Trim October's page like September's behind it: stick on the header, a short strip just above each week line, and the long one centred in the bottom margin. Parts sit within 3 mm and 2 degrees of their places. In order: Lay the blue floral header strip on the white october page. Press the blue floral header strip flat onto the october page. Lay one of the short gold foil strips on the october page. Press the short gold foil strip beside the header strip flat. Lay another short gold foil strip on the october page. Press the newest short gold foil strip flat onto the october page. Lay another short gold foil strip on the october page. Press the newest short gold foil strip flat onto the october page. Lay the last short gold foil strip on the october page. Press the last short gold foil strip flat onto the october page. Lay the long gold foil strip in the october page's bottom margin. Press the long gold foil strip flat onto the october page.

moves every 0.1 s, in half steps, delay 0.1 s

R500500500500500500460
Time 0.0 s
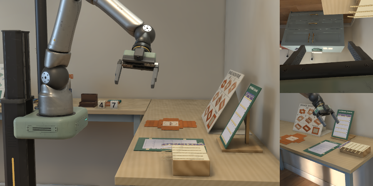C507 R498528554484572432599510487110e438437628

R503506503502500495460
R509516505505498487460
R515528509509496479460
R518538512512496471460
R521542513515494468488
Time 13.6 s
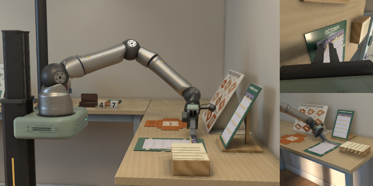C507 R556588619492564424493423436013e491499690

R502498521
R500496515
R501490508
R502490504
hold
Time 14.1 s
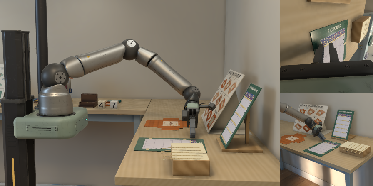C507 R557586623492564424493423436013e490499691

hold
hold
R496502480494500500500
R494506464486500502500
R497514471
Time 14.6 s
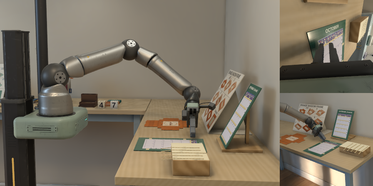C507 R556586620491561422493421439013e490499691

R501518491
R499512498
hold
R500506500500500500500
hold
hold
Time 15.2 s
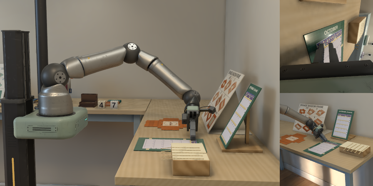C507 R556588618491559419493419442012e491503692

R499498498
R498492496
R496492480
R496500465
R497510473
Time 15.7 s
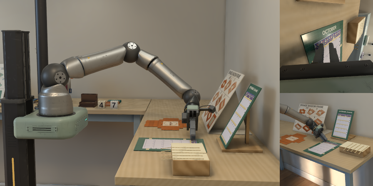C507 R556587616491559420494419442013e491502691

R499514492
R500502500
R498492496
R496492480
R496498465
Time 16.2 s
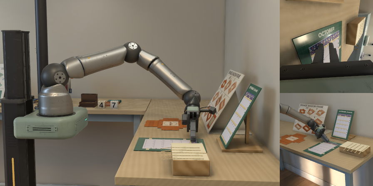C507 R555588612491559420494419442013e492502690

R497510473
R499516492
R500502500
R498492496
R497492482
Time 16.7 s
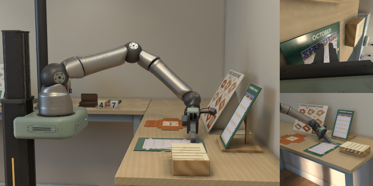C507 R555588607491559420493419442012e493502687

R497498467
R497510473
R498516490
R500502500
R500492496
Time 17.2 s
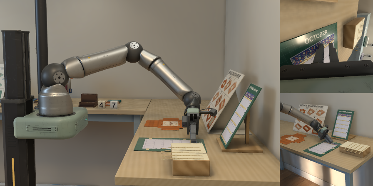C507 R554588602491559419493419442011e494502685

R498492479
R496498465
R496510474
R499516492
R500502500
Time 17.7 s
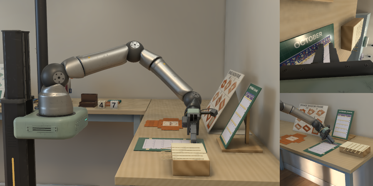C507 R554588597491559420494419441013e496502683

R500492496
R498492479
R496498465
R497510473
R499514492
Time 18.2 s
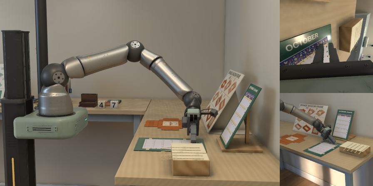C507 R553588592491559420493419441013e496501681

R500502500
R500492496
R498492479
R496498465
R496510474
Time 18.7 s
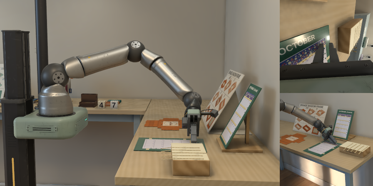C507 R553587589491559420494419442013e497501679

R499516492
hold
R500510500
hold
hold
R499490498500496500500
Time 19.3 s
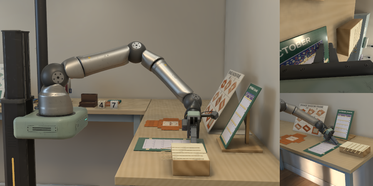C507 R552589586491558419494419442011e498502677

R496468495500492500500
R491440493500480500500
R487430490502468499500
R481438486502464499500
R477456481501464502500
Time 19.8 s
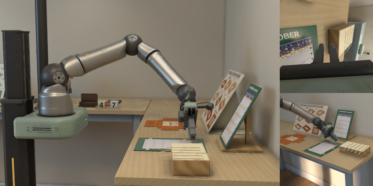C507 R551578585503559419502419441013e493492681

R471474477501464502500
R467486472503464501500
R467496472504464500500
R464502471505464502500
R464504471506464504500
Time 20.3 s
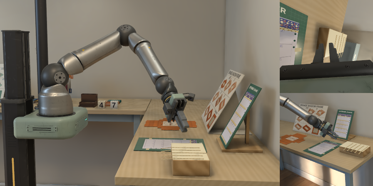C507 R543571578530561426523421444013e486483684

R464502471508464503500
R466502471508464503500
R464502471506464504500
R464502470503464503500
R464504471503464501500
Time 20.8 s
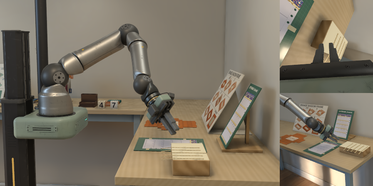C507 R533571570550566444544425451013e490482677

R464504471502462499500
R464502470499462498500
R464502470498464496500
R466502471497464493500
R466502471495464489500
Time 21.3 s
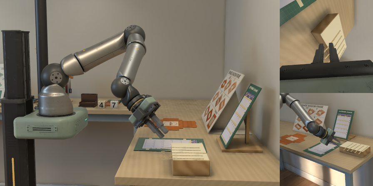C507 R523572562566566465558425469013e497485658

R467502472495466487500
R468502474496468484500
R470502475497468482500
R473502477498472484500
R478502483499478487500
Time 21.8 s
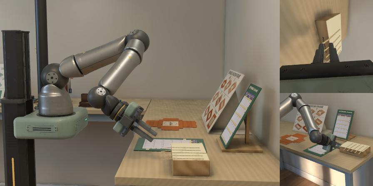C507 R514573554582555486554416491013e500492631

R488500492501488493500e500522463
R497500497501496497500e502512488
hold
hold
R508514499500500500507
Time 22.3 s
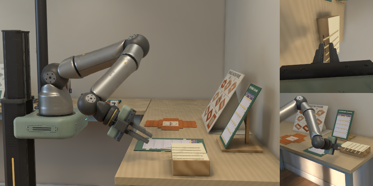C507 R511573551587550495550413497013e499496621

R517528499
R525534498
R532532498
R535522496
R533510497
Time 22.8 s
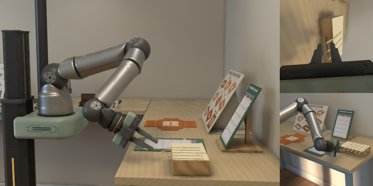C507 R516579551587550495550413497020e501500621

R530502499
R528498499
R517492499
R504486500
R499488498
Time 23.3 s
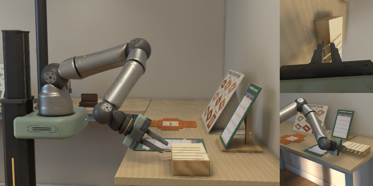C507 R524580551587550495550413497020e501500623

hold
hold
hold
R501500502500500500480
Re502506506
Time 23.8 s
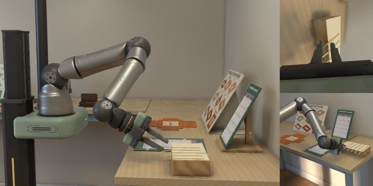C507 R524579550587550495550413497020e501499623

R500500500
hold
R502498499
R514486498499500503500
R532470498500500504500
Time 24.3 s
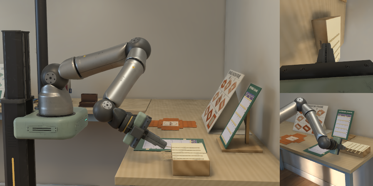C507 R524579551587550495550413497000e501499624

R550452497500500504500
R560438495500500506500
R563422496500500506500e491458541
R563418496501500508500e490462539
R561422496500500506500e488466529
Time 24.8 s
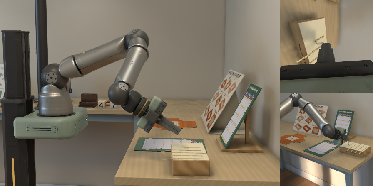C507 R537564550584554495554416497000e499490632

R558428498500504504500e487470527
R542446507498514496500e491474541
R521468515497526488500e493480557
R504488520498532486500e494488563
R497498523496534484500
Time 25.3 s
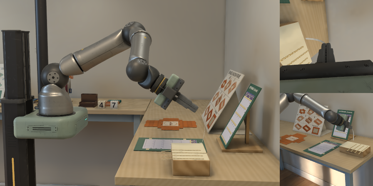C507 R549548551583554486553416491000e496482643

R493502525495534487500
R491504525495536489500
R490504523497538493500
R491502525498538496500
R491502525500536500500e482508581
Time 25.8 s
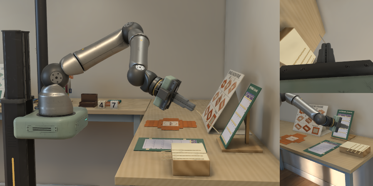C507 R547548558579544457538410479000e494482663

R491504525501536502500
R491504525504538505500
R490502523505538507500
R492502523508536508500
R495504524510536509500
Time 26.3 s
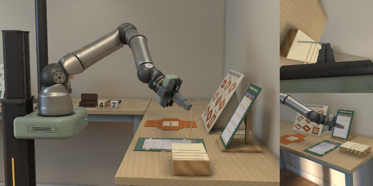C507 R545549564558547433530412465000e487481681

R492502523512536508500
R490502523511536506500
R490502523511536506500
R493504525510536504500
R493508525510536503500
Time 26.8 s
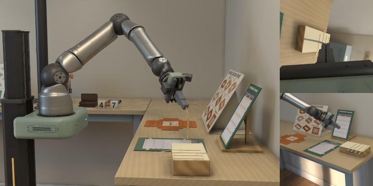C507 R542549571530557424521418447000e479469679

R492516529510536503500
R495528535507536501500
R499540539505534502500
R504550542503528501500
R504550542502524499500
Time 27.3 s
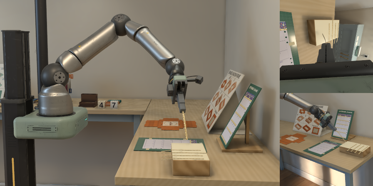C507 R541555580503563423502423437000e482472678

R505540548502516499500
R505528550500508500500
R505522550500504500500
R506522547
R504520542
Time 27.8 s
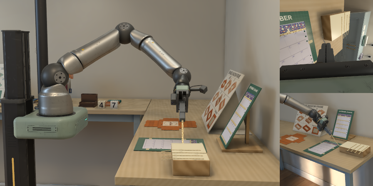C507 R542566594492564423493423436000e485482686

R503516533
R503510518
hold
hold
hold
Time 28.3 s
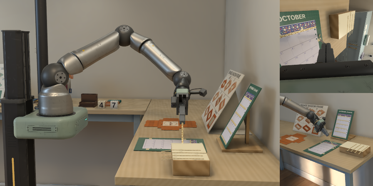C507 R543569600492564424493423436000e484483688

R500506511
R501512523
R503518533
R506524534
R504528535
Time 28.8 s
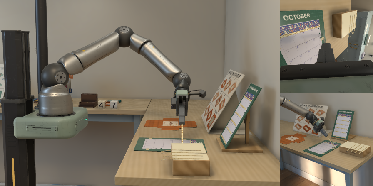C507 R543571605493564424493423436000e484485690

R503528533
R504528531
R503530527
R503528523
R503524518
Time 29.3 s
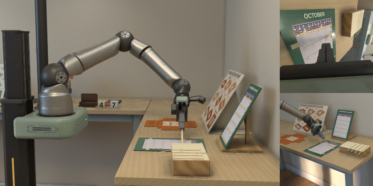C507 R544579613492564424493423436000e484490694

R502524516
R500524515
R500520511
R500516506
R501514502
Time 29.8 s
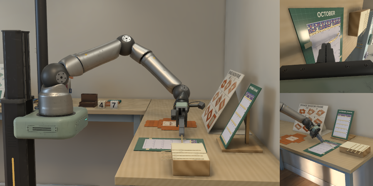C507 R545586618493564424493423436000e485495697

R500510500
hold
hold
hold
R500500500500500500513
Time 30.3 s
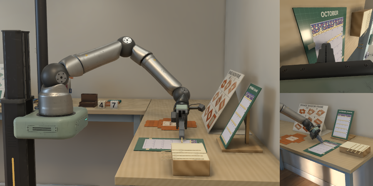C507 R545588618493564424493423436000e485496697

hold
hold
hold
R501500502
R501500508
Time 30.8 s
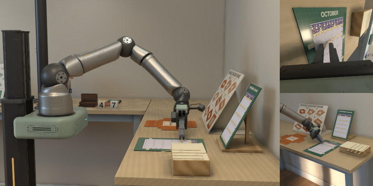C507 R545588618493564424493423436013e485496697

R502500514
R501498519
R501496517
R502490510
R502490504
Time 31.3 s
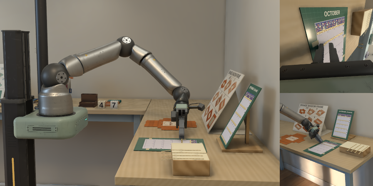C507 R545587621493564424493423436013e484496698

hold
hold
hold
R498502479492500501500
R496506465486500502500
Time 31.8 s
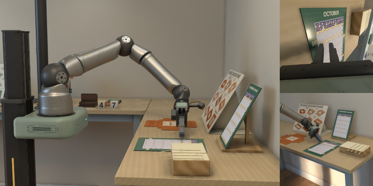C507 R545586621493564423493423437013e484495698

R498514475
R499516492
R499504498
R499492498
R499492483
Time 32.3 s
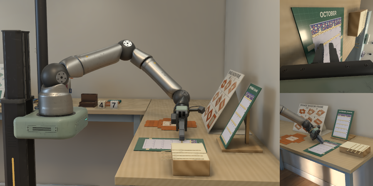C507 R545588617492559420494419441013e485500699

R498498468
R496508476
R497512493
R500502500
R498492496
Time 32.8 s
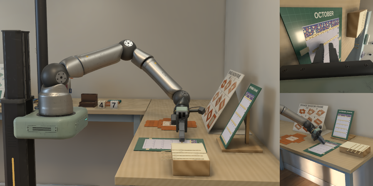C507 R544588612492559420494419441012e487500697

R498492484
R497500471
R499508477
R499512492
R500502500
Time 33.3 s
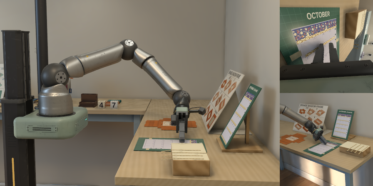C507 R544588608492559420494419441012e488500695

R499492498
R498492484
R496498469
R498508475
R499512492
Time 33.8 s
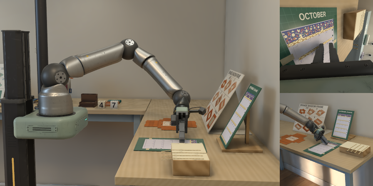C507 R543588603492559420494419441013e489499693

R500502500e499510507
R499492498e498502505
R498492484e502496495
R496498469e509500485
R497510477e510506487
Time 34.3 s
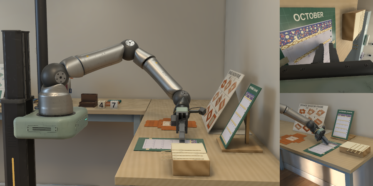C507 R543587601492559420494419441013e489500693

R499512492
R500500500
R500492496
R499492483
R497500471
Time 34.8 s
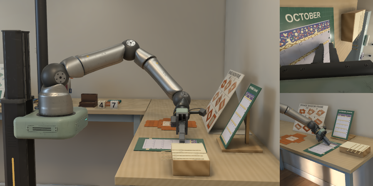C507 R543587598492559420494419441013e490500691

R497508477
R499512492
R500502500
R501492497
R499492483
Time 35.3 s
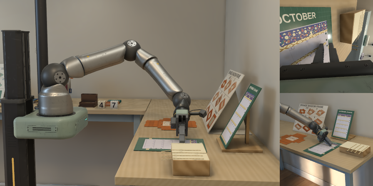C507 R542588594492559420494419441013e492500689

R496498469
R497508477
R499512492
R500508500
R500506500
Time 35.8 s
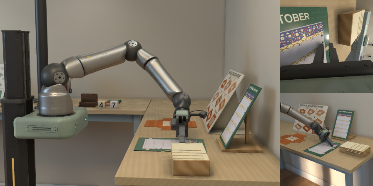C507 R542588590492559420494419441012e493500687

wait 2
R499486498501496502500
R498462494503490501500
R494438490506478500500
R489432485508468499500
R485442478509464501500
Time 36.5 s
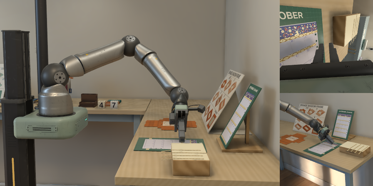C507 R541581589499561420500420439013e490492687

R481458475509464501500
R478476468510464503500
R475490465510464503500
R473496461510464503500
R472500459510464504500
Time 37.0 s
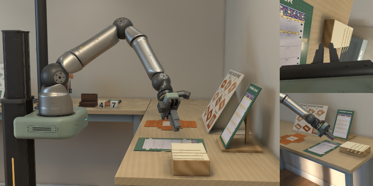C507 R536571581524568430522426436013e483474680

R472502459511464506500
R472504459509464505500
R471504460508464503500
R471502460506462504500
R470500458503462503500
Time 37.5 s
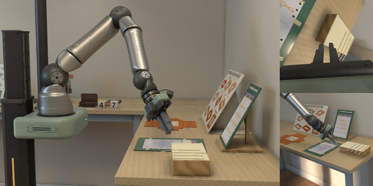C507 R528572570542574448547433442013e481464660

R471504460501462502500
R472504459498464496500
R472502459497464493500
R473502461494464490500
R473502461492466486500
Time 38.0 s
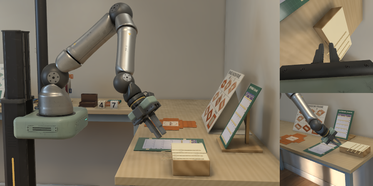C507 R520572557560573468564432465013e484465637

R476502462493468483500
R477502464493468479500
R477502466495470476500
R478502468497470477500
R482500473498474479500
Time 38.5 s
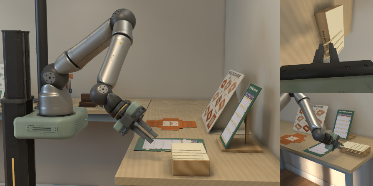C507 R514573548578560483559420487013e486472619

R485502480498480484500
R492500490498488490500
R497500497
hold
hold
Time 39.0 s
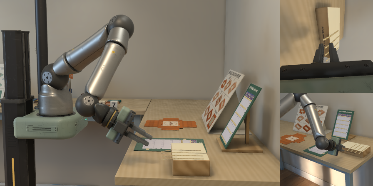C507 R510573544586550495550413497013e484479605

R508514499500500500507
R516528498
R527534497
R532532498e519528503
R534520499e516522508
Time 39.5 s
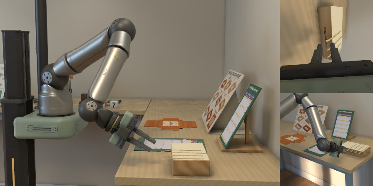C507 R514578543586550495550413497020e486483604

R532510498
R531502496
R527500497
R517492499
R507486501
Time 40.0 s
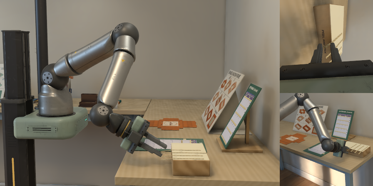C507 R522581543586550495550413497020e489486606

R500490500
hold
hold
hold
R500500500500502500480
